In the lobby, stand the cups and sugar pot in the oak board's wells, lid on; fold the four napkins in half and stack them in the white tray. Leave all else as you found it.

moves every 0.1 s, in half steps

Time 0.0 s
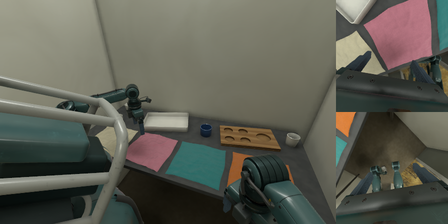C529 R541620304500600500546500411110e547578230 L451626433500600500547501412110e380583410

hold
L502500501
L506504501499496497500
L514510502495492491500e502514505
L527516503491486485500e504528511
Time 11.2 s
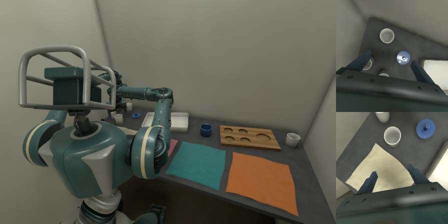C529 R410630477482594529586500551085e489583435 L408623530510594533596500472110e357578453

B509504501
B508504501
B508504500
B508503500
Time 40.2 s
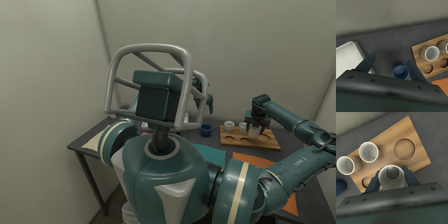C529 R608638431516595527586500450057e612591343 L549629480520596520572499430085e466579445

R466520509500496500500 L445498541495486507500
R480526506 L445498541495486507500
R487528505 L447496540496488505500e479496504
R491524505 L453498534496490505500e481496503
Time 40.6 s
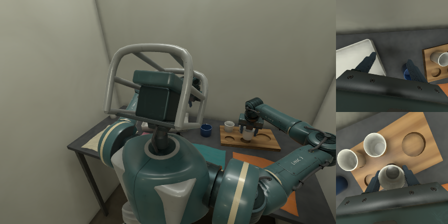C529 R602643433515595527587500451057e611593345 L537629488515597518578500437085e461579447

R494518504 L462496527497490503500e488498503
R497510503 L478500516
L490500509499498502500
R500500500
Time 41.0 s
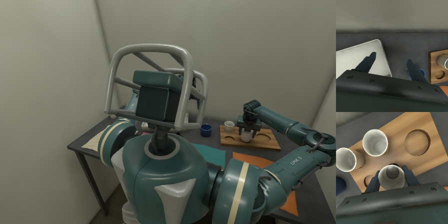C529 R601646433515595527587500451057e611594346 L531628493512598517581500441085e459579447

hold
hold
R500502500
R500504500
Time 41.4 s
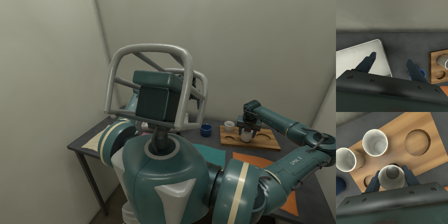C529 R601646433515595527587500451057e611594346 L531628492512598517581500441085e459579447

R501508498
R501512498
R500516500
R500516500
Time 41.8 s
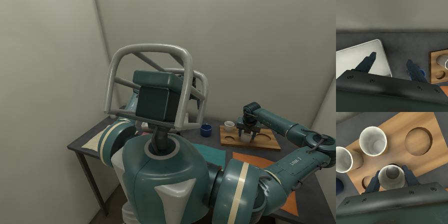C529 R601649433515595527587500451057e611595346 L532628492512598517581500441085e459579447

R500510500
R501506498
hold
hold
R500502500500500500523
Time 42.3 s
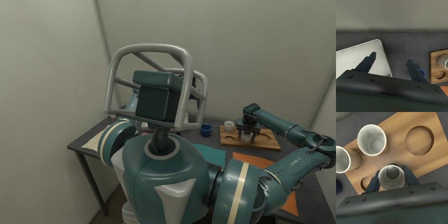C529 R601650433515595527587500451057e611596346 L531628492512598517581500441085e459579447

hold
hold
hold
hold
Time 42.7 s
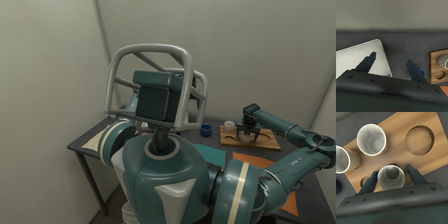C529 R601650433515595527587500451080e611596346 L532628492512598517581500441085e459579447

hold
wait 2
R499490497
R498480495500500500503
R497464492
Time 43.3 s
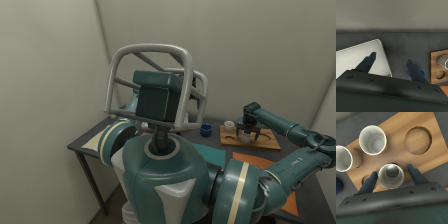C529 R601647432515595527587500451083e612595346 L531628492512598517581500441085e459579447

R491452490500498500504
R481446494500496500500e497470497
R468450499499494502506e492472508
R446460509497490501500e486478522
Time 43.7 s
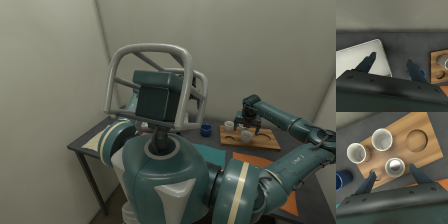C529 R596637432514595527589500454093e611590345 L531628492512598517581500441085e459579447

R428470519497486501503e479480534 L500500500
R418480528497482501500
R416490533497480501500
R416498538497478501500
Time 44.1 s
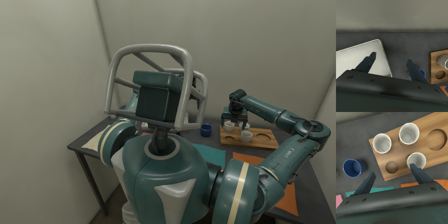C529 R579633438510596527594500467096e606586354 L532628492512598517581500441085e459579447

R414504541495476502503
R415506544495476502500
R418508543497478501500
R423514543497480501500
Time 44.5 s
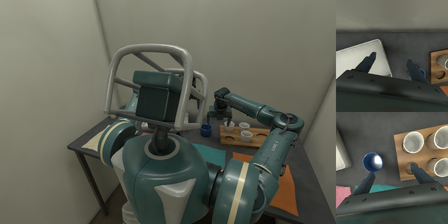C529 R563634446505597525598499481099e596587367 L531628492512598517581500441085e459579447

R427520542497482501500
R441534540499488502500
R458546536500492500500
R477550527
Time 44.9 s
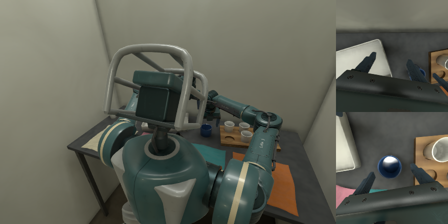C529 R550642455503597524600499491099e586591376 L532628492512598517581500441085e459579447

R488548519
R497544512
R500540509
R499528506
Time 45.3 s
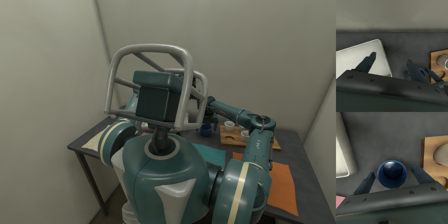C529 R549651458503597524600499491099e583596379 L532628492512598517581500441085e459579447

R499518502
hold
R502502501
hold
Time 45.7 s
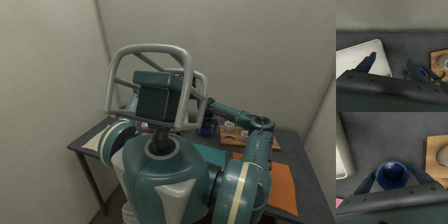C529 R549653458503597524600499491099e583597379 L531628492512598517581500441085e459579447

hold
R500500500500500500497
hold
R500500500500500500497
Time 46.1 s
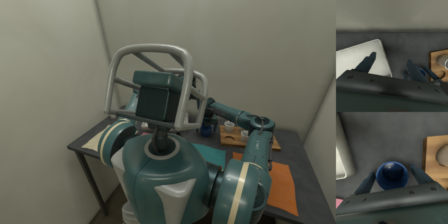C529 R549653458503597524600499491093e583597379 L531628492512598517581500441085e459579447

hold
R500500500500500500497
hold
R500500500500500500497
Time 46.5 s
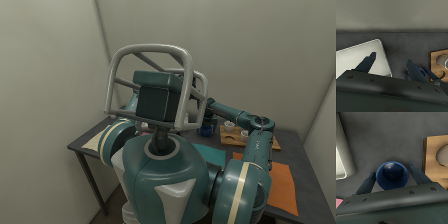C529 R549653458503597524600499491087e583597379 L531628492512598517581500441085e459579447

hold
R500500500500500500497
hold
R500500500500500500497
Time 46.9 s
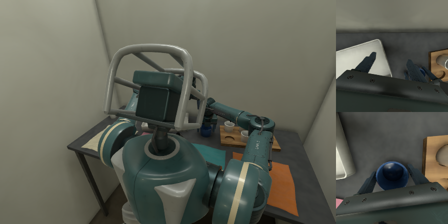C529 R549653458503597524600499491081e583597379 L531628492512598517581500441085e459579447

hold
R500500500500500500497
hold
R500500500500500500497
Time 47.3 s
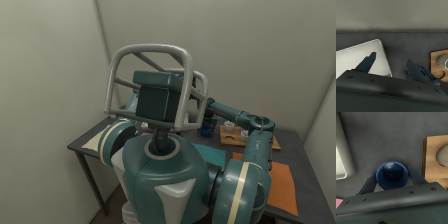C529 R549653458503597524600499491075e583597379 L531628492512598517581500441085e459579447

hold
R500500500500500500497
hold
R500500500500500500497
hold
R500500500500500500497
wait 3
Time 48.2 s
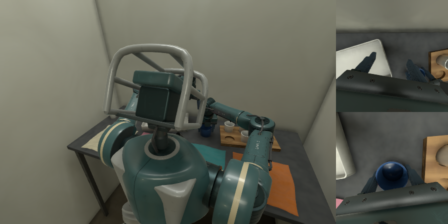C529 R550653458503597524600499491071e583597379 L532628492512598517581500441085e459579447

R500490500
R500480500
R500462500
R500450500
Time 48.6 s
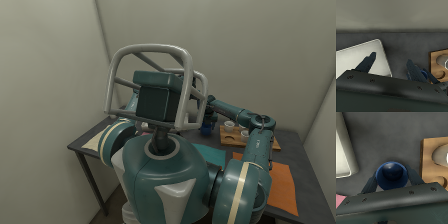C529 R550647458503597524600499491071e583595379 L532628492512598517581500441085e459579447

R504442500
R512440499500502500500
R528446490500508500500
R545452487500510500500
